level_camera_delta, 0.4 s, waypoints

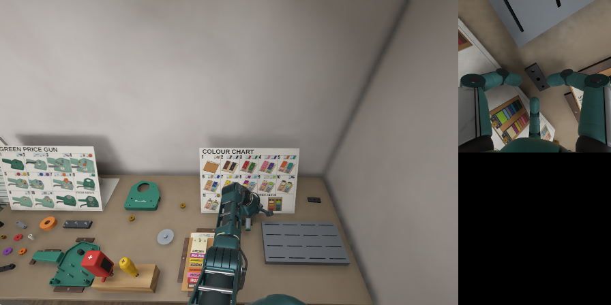R 74 818 457, 0 100 0, -87 -1 -49, 46, tips 0 -31 136, 27 16 136, -27 16 136. Base. Head -55 43. Camera 841, 0 68 73, 100 0 0

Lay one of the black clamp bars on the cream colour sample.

R499511500500500500493t500504500i496498500m504498500 B500500500 E501500
